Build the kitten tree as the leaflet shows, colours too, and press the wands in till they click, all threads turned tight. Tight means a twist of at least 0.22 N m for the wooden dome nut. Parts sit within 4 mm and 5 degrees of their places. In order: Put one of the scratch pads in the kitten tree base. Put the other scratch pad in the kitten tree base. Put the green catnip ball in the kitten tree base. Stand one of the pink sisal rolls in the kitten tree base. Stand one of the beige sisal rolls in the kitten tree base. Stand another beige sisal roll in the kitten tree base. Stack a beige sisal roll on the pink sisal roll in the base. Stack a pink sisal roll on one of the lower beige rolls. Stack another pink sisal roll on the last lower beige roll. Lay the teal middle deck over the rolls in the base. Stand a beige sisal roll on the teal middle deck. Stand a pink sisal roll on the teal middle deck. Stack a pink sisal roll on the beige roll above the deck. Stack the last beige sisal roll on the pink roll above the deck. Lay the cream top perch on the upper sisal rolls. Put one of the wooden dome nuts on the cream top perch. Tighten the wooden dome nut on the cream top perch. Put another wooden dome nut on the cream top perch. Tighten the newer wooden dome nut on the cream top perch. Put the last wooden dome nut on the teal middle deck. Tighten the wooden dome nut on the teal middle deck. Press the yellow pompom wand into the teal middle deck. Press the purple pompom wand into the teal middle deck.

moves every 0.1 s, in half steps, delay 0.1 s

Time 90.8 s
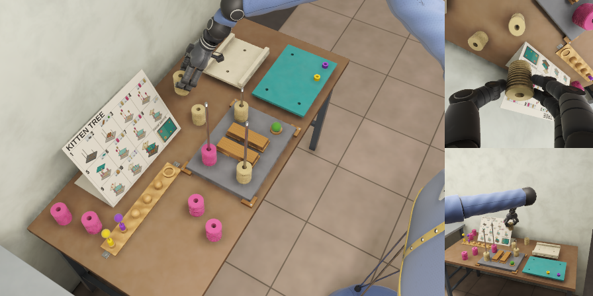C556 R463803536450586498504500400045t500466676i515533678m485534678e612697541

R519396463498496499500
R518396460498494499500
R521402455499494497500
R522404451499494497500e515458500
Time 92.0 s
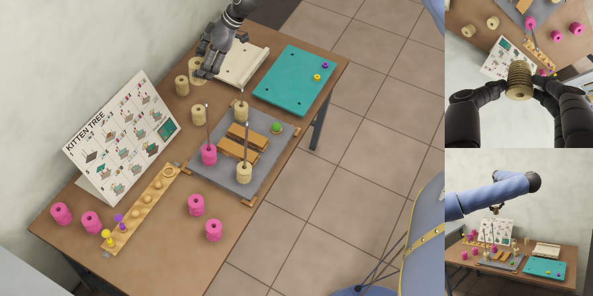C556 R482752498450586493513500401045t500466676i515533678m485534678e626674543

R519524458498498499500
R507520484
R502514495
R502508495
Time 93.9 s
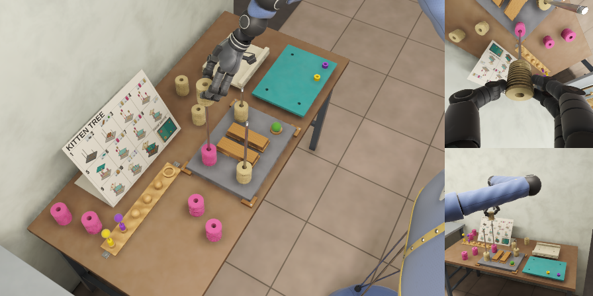C556 R486765489451587492514499401045t500466676i515533678m485534678e625679543

R502546496e501522503
R503562497
R503582497
R501590498
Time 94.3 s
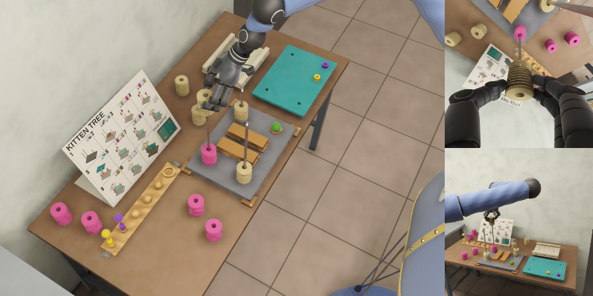C556 R486778489451587492514499401045t500466676i515533678m485534678e624683544

R501592498e497542503
R502592496e493542501
R502592496e491546500
R502592496e489548499
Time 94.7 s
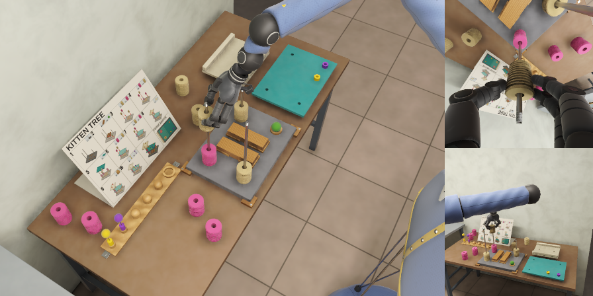C556 R486799489451587492514499401045t500466676i515533677m485534678e621693544

R502594496e489548499
R501590498e490548498
R501584498e487548494
R502572496e489540495
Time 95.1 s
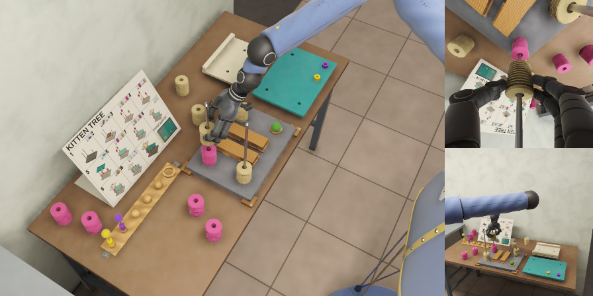C556 R486820489452587492515499401045t500466676i515533677m485534678e618702543

R502554496t500521494i500484496m500482496
R501534498t500507498i500495499m500494499
R502522496t500499500i500501500m500501500
R502508496t500498500i500502500m500502500
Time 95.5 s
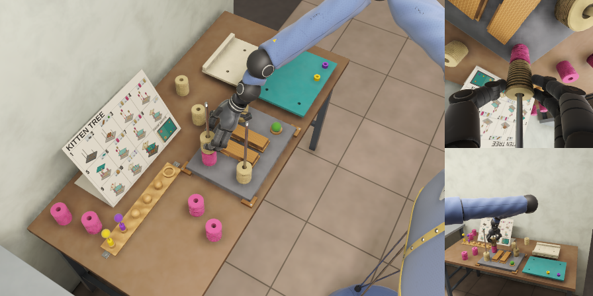C556 R487832489451587492514499401047t500465676i515533678m485535678e616709542

R501500498t500497500i500503500m500503500
Rt500497500i500504500m500504500
Rt500491500i500510500m500508500
Rt500493500i500508500
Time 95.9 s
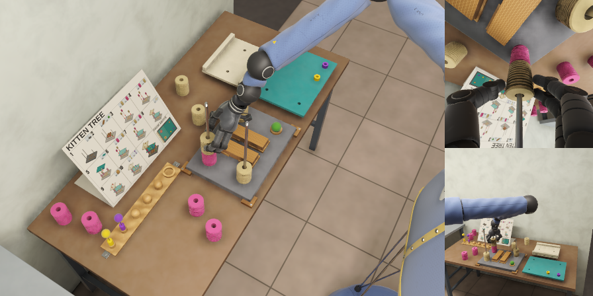C556 R487833489451587492514499401054t500461676i515537678m485539678e616710542

Rm500504500
hold
Rt500499501
R502494496
R510482498
R520464500t500498500i500503500m500503500
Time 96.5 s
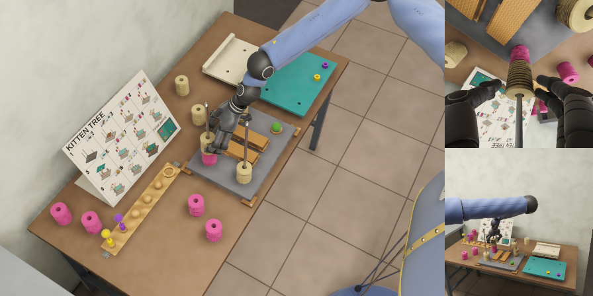C556 R487833489451587492514499401067t500454677i515544678m485544678e616710542

R531442503
R536426503500502500500t500498500e543466513
R529410498500510500500e532456508
R518398490500522500500
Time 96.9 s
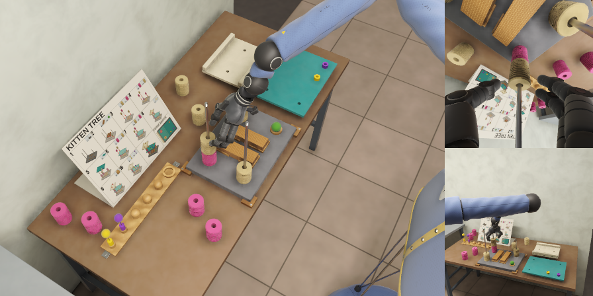C556 R492822490451587492514499401071t500453677i515546678m485546678e624705545

R504394477501530498500
R498402462501534498500e457454489
R493424438501536498500
R491452414501538498500
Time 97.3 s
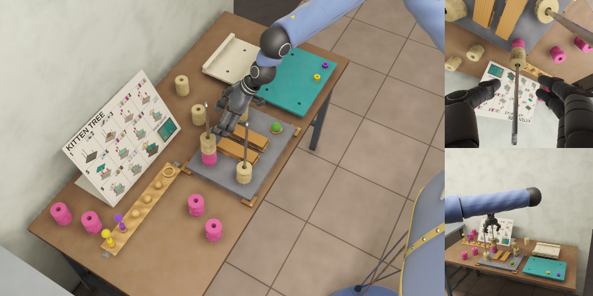C556 R494800486449586502493499400071t500452677i515546678m485546678e622695544

R489486403502538496500
R491514399502536496500
R490536401501536498500
R490548405503534499500
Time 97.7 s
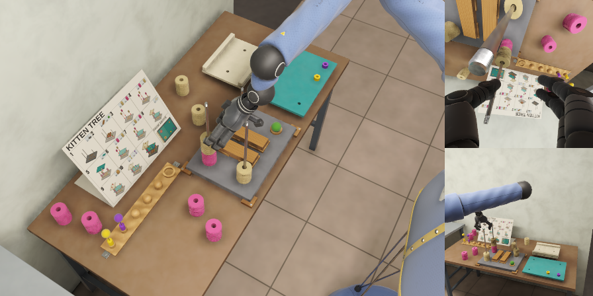C556 R493795470452587514470499405072t500452677i515546678m485546678e597690535

R489560409503526499500e364500412
R489570414501516498500e383490414
R488578424500508500500e408516427
R488584435e433550445
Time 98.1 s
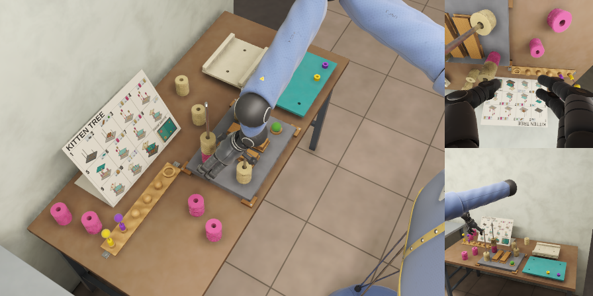C556 R490809449457587525449500414072t500452677i515546678m485547678e569690516

R487590448e454566457
R482592459
R479590468
R480584477
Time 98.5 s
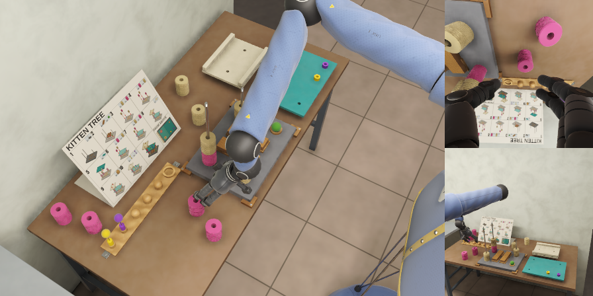C556 R487827438457587526448500415072t500452677i515546678m485547678e556702504

R485562489
R490534498e509542500
R495514502e513528506
R497506501
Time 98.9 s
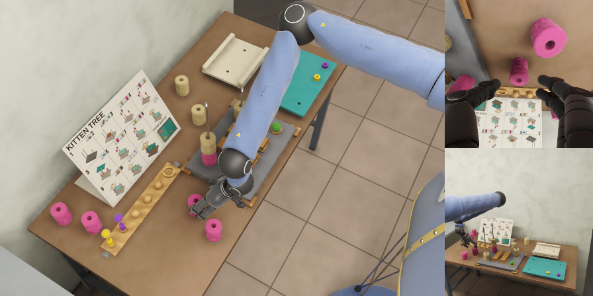C556 R482843434458587526448500415072t500452677i515546678m485547678e553714501

R499504497
R499502497
hold
hold
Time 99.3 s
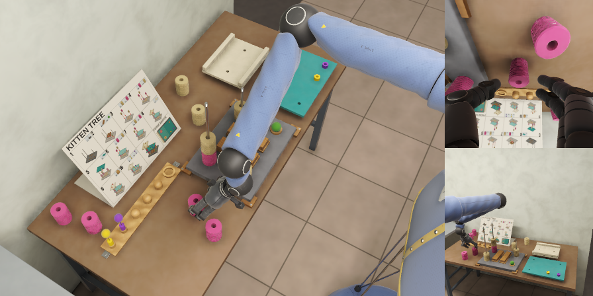C556 R482845435457587526448500415072t500452677i515546678m485547678e554716501

R494510504503500499500
R485526509
R479540512
R476546513t500504500i500496501m500496500
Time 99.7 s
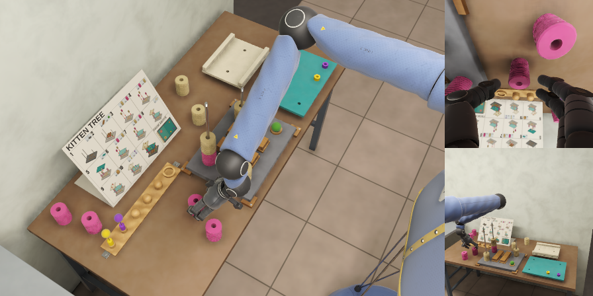C556 R480848436458587527448501415072t500452677i515546678m485547678e554718501

R480540511t500512500i500488501m500488500e502524496
R485528509t500512500i500488500m500488500e502518496
R493512506t500512500i500488500m500488500e504508502
R500502500t500504499i500497499m500497499
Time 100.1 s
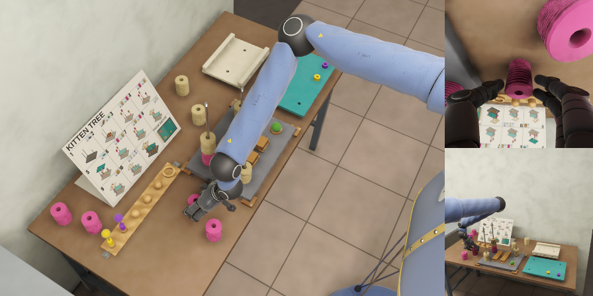C556 R475857438458587527448501415058t500459677i515540678m485540678e554723499

Rt500512497i500490498m500492498
Rt500523492i500482495m500484495
Rt500529489i500477493m500479494
Rt500527490
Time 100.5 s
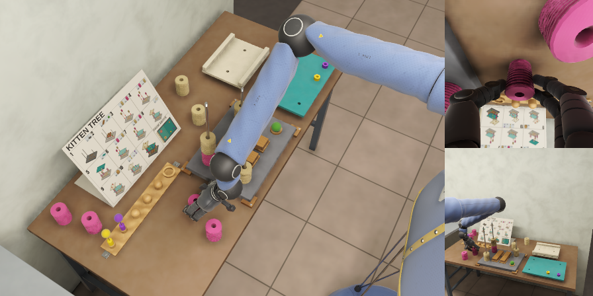C556 R475858439458587527448501415046t500466676i515535678m485534677e554723499

Rt500528490i500475493m500478494
hold
hold
R501480498
R503458499
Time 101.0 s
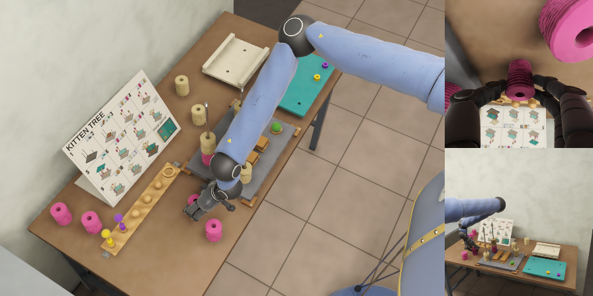C556 R475858439458587527448501415045t500467676i515535678m485534677e554723499

R504428500500496500500e510456522
R510406502500490500500e518438532
R515396505500488500500e526432538
R521392512500486500500e537428543
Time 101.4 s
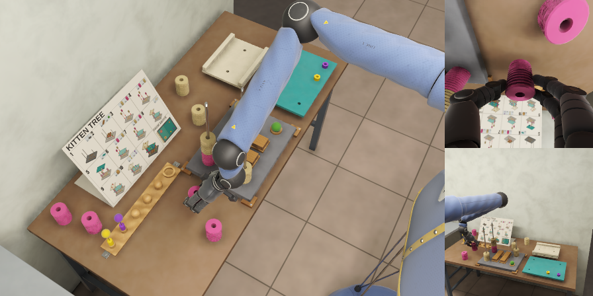C556 R476842440456586524452500412045t500467676i515535678m485534677e556714504

R524394515500484500500e546430549
R527396517501484498500e551436547
R527396517501484498500e554440546
R524394515500482500500e558438546
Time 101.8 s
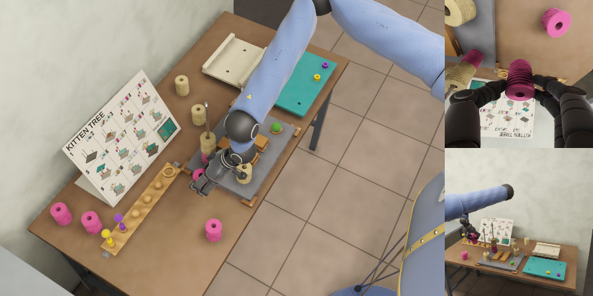C556 R482819444453586519463500407045t500467676i515535678m485534677e565699514

R523396513498482499500e565438545
R519392511498480499500e565440541
R517394510501480498500e563446535
R517390510501482498500e566446534
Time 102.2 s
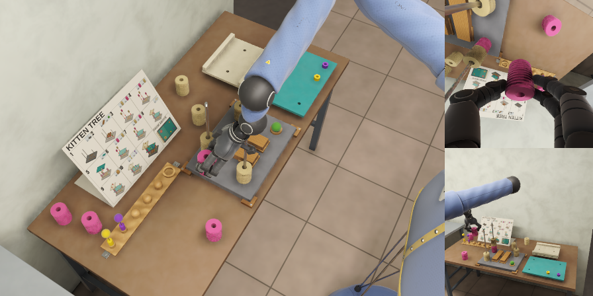C556 R486796447451586511477500403045t500467676i515535678m485534677e579684523

R521392512500482500500e569448532
R524394515500480500500e575454532
R532398521498480499500e585464535
R540402527498482499500e593470536
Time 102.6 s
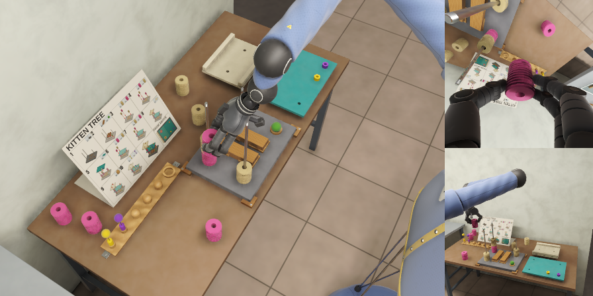C556 R491774450450587504491500400045t500467676i515535678m485534677e593672530

R552414535500482500500e603482538
R560424541501482498500e613490541
R572438549499484497500e623502539
R578454551500486500500e628516537
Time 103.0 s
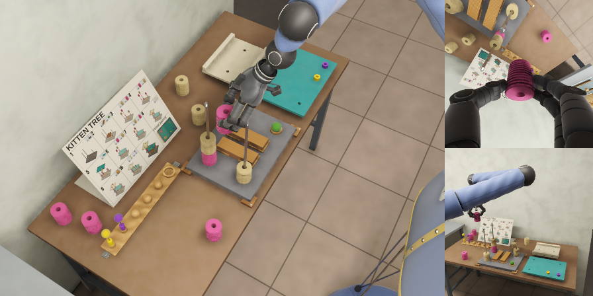C556 R503756459450587497505499400045t500467676i515535678m485534677e615666538

R571484548500488500500e617532534
R557510539501488498500e592536525
R534520522
R513520506
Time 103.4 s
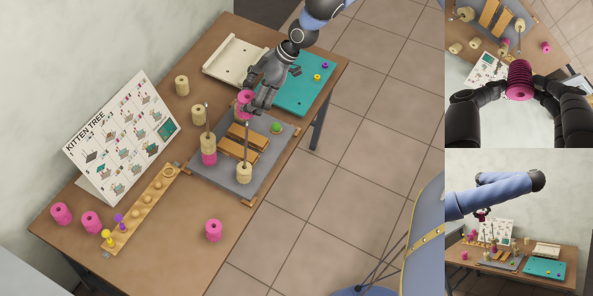C556 R517755469451587493514499401045t500467676i515535678m485534677e638671544

R501514498500498500500
R502508496
hold
R503498497
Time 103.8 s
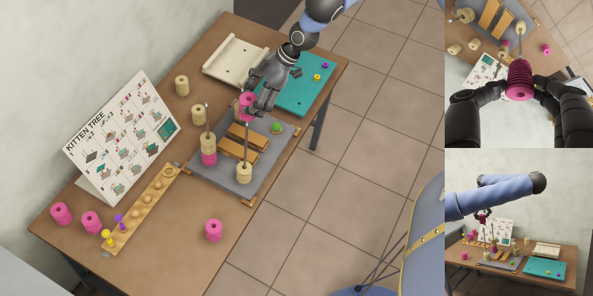C556 R518758469451587492515499401045t500467676i515535678m485534677e641674545

R502498496
hold
hold
hold
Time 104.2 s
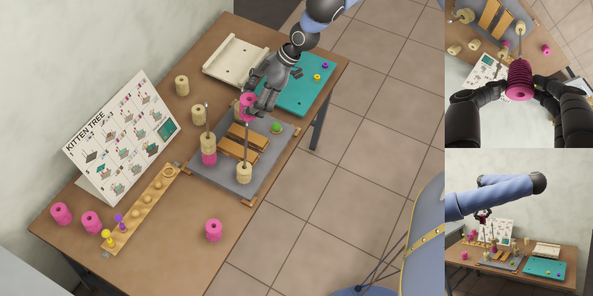C556 R518758469451587492515499401045t500467676i515535678m485534677e641674545

R499512497499500497500
R496526498500500496500
R497536497
R499542497501500498500
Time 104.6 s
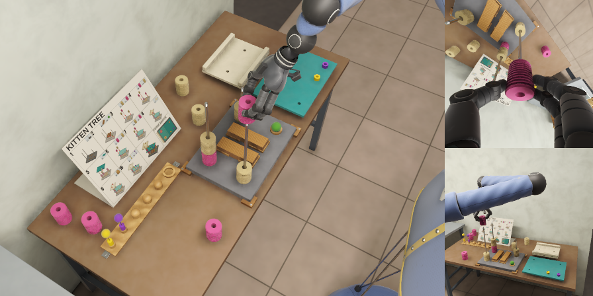C556 R517762469453588492515499401045t500467676i515535678m485534677e639675545

R503544499e501518503
R503546497
R502562496
R502582496
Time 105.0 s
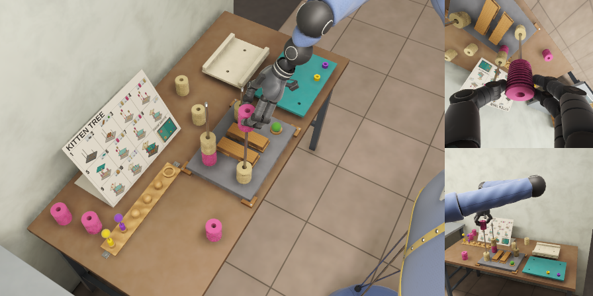C556 R517774469454588492515499401045t500467676i515535678m485534677e637678546

R501592498e496548505
R501592498e498544504
R502592496e492548503
R502592496t500527491i500474492e497550503
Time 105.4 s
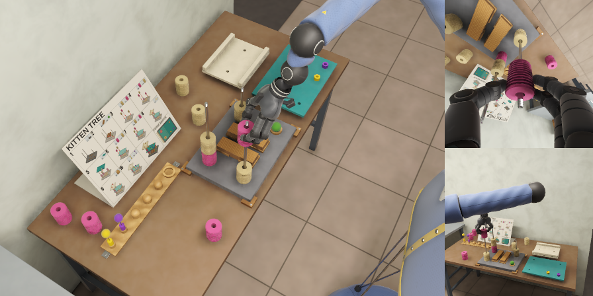C556 R517795469454588492515499401045t500467676i515535678m485534677e634688546

R499592497
R501592498
R501590498e493546501
R501588498
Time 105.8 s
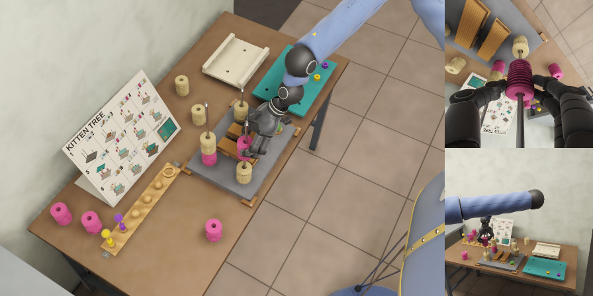C556 R517815469454588492515499401045t500467676i515535678m485533677e631698546

R499570497
R500554496t500521494i500481495m500483496
R501536498t500507499i500493499m500494499
R501524498t500499500i500501500m500501500
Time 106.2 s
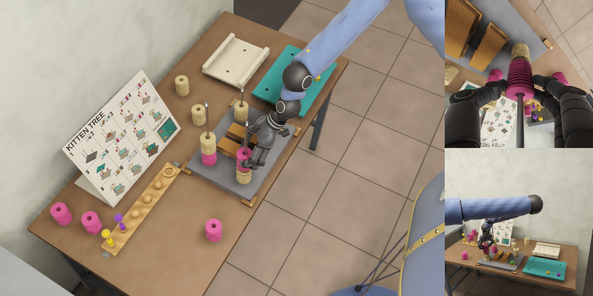C556 R517831469454588492515499401045t500466676i515535678m485533677e629707546

R499508497t500498500i500502500m500502500
Rt500497500i500503500m500503500
Rt500496500i500504500m500504500
Rt500491500i500508500m500508500
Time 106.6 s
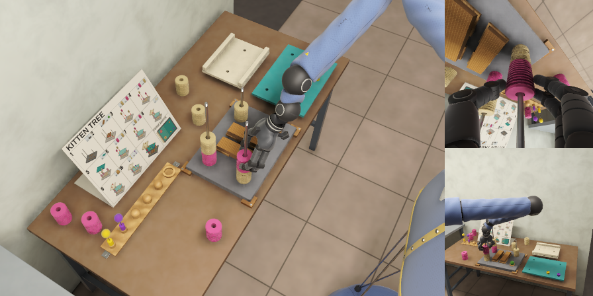C556 R517833469453588492515499401051t500463676i515538678m485536678e628709545

hold
Ri500504500
hold
hold
R510484498
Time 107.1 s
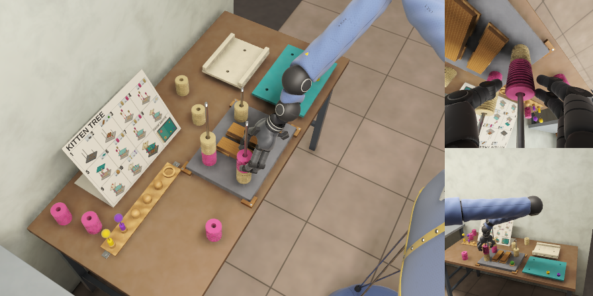C556 R517833469453588492515499401066t500455676i515544678m485543678e628709545

R518466499t500497500i500502500m500503500e521480503
R528448502
R536434499
R541440477
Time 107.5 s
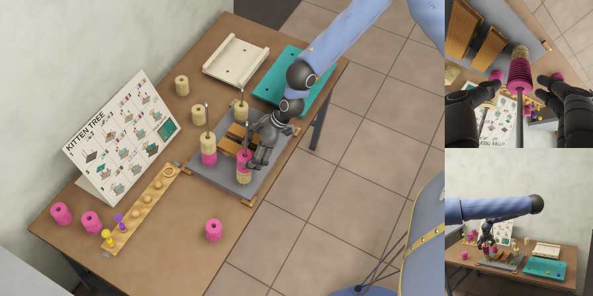C556 R521827470453588492515499401069t500453676i515545678m485545677e633705546

R538450451
R526472424e466490493
R513494405e427498486
R492514402500500500500e404510478
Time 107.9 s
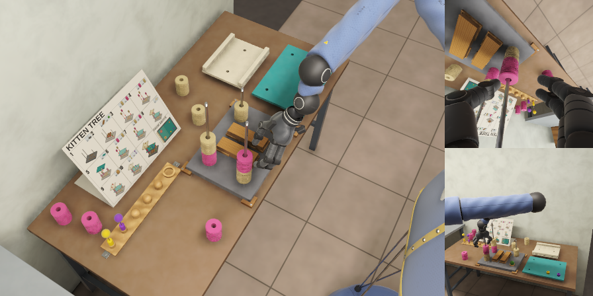C556 R528817463453588492515499401071t500452676i515546678m485546677e634701547

R472526408e395524470
R456534414e390530467
R447538423501500503500e396534459
R442544430e404540456
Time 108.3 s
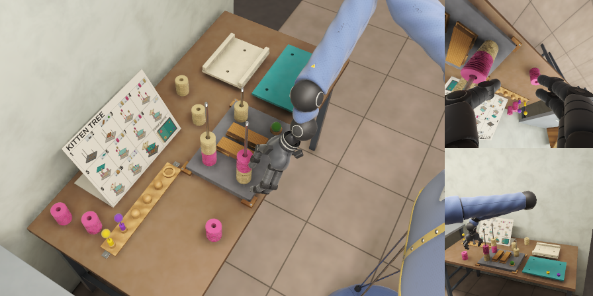C556 R523822441453588492515499401071t500452676i515546678m485546677e609705540

R440544433e411538455
R440544433e416538453
R441548436e424544450
R445550446501500503500e439546455
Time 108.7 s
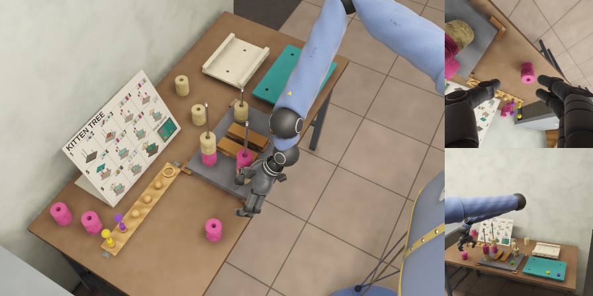C556 R510832426452587492515499401071t500452676i515546678m485546677e586713528

R455550460e457542465
R471536478
R484522491
R493508497
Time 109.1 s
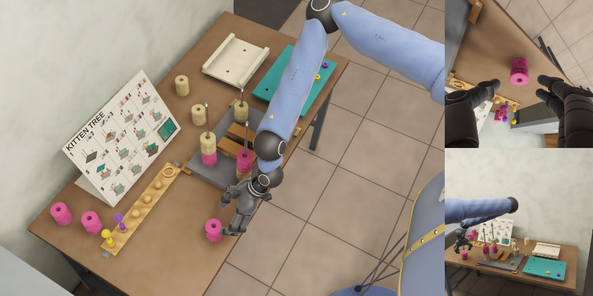C556 R499843417451587493515500401071t500452676i515546678m485546677e575721519

R497504497
R499502497
R499502497
hold
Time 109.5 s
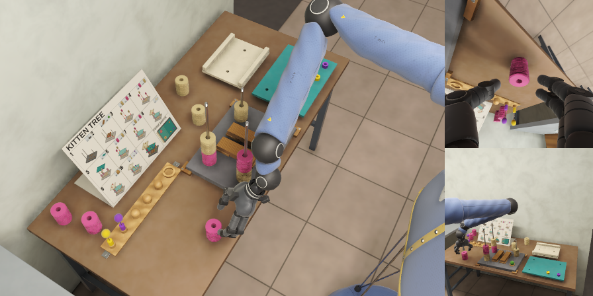C556 R498845417451587493515500401071t500452676i515546678m485546677e574723519

hold
hold
R495512498
R488528497
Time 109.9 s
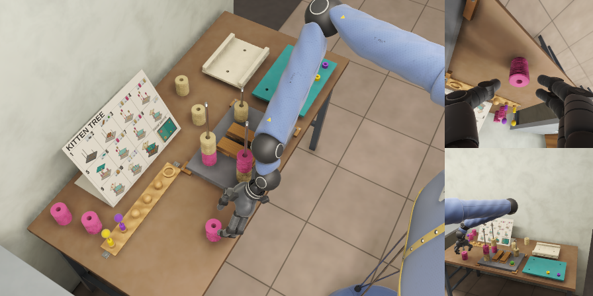C556 R498846417451587493515500401071t500452676i515546678m485546677e574723519

R480540495
R473544496t500504500i500496500m500496500e491526487
R477540496t500512500i500488500m500488500
R483528494i500488500
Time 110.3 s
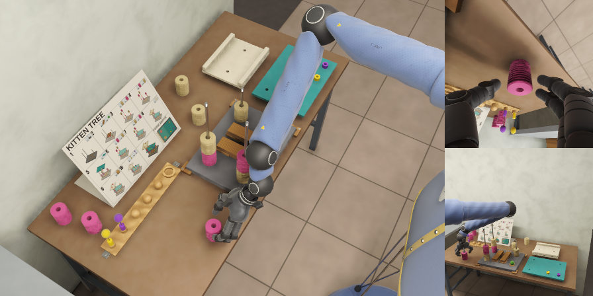C556 R494854416451587493515500401070t500453676i515546678m485546677e572728516

R491512496t500511500i500488500m500488500
R499502497t500501500i500499500m500499500
Rt500509498i500494498m500494499
Rt500520494i500486496m500486497
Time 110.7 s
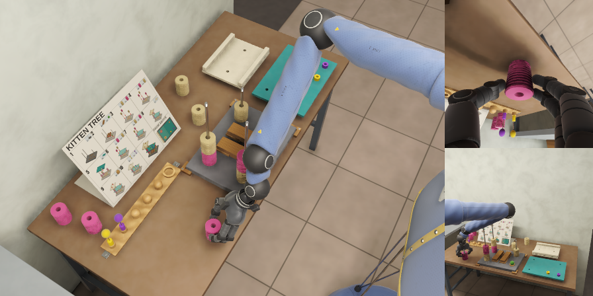C556 R491858416451587493515500401050t500463676i515535678m485536678e571731514

Rt500527491i500481495m500480495
Ri500481495
Rt500528491i500477494m500477494
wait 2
R501480498
R500456500
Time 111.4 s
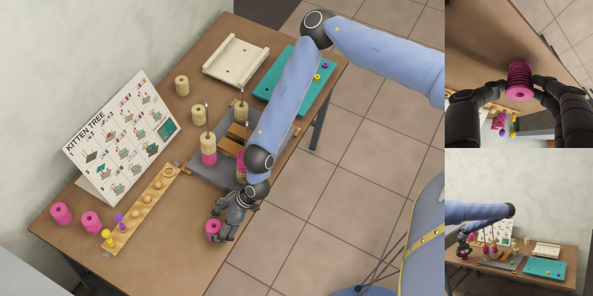C556 R491858416451587493515500401046t500466676i515534678m485534678e571731514

R499428506e504452515
R501406516e510434522
R499398530e523432531
R500400544e536434536
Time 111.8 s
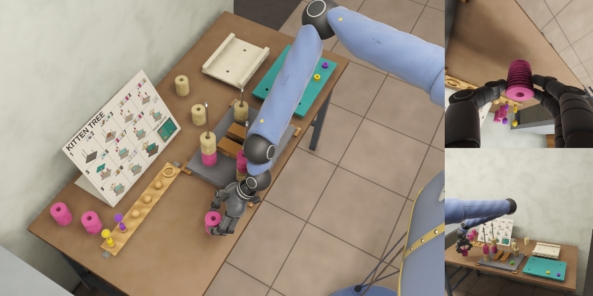C556 R491844418451587493515500401046t500466676i515534678m485534678e573721518

R500404553e544432542
R499408561e553436544
R499412565500500500500e560440543
R501414569e564442543
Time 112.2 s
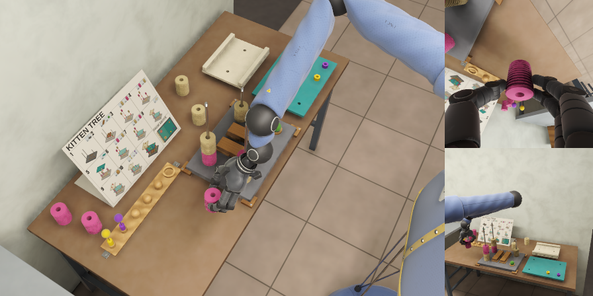C556 R491824430451587492515500401046t500466676i515534678m485534678e582707526

R503418570e566450539
R504418572e571456537
R507422576e576460535
R511426577e582460533
